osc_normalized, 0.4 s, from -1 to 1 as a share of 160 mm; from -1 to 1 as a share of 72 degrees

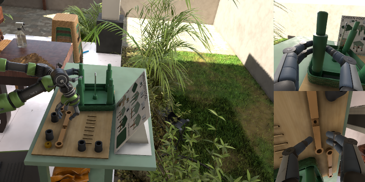R 413 -120 63, -24 4 -97, -96 15 24, 35, tips 0 -26 146, 12 26 147, -12 26 147. L 485 184 128, 100 7 0, 7 -100 -1, 28, tips 0 23 144, 12 -22 146, -12 -22 146. Base. Camera 512 -1179 950, 20 81 -56, 98 -17 10

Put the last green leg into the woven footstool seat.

[-0.002, 0.000, 0.001, 0.000, 0.000, 0.000, 0.44, 0.000, 0.000, 0.000, 0.000, 0.000, 0.000, 0.000, 0.000, 0.000, -0.017, 0.024, -0.004, 0.000, 0.000, 0.000, 0.79, 0.000, 0.000, 0.000, 0.000, 0.000, 0.000, 0.000, 0.000, 0.000, 0.000, 0.000, 0.000]
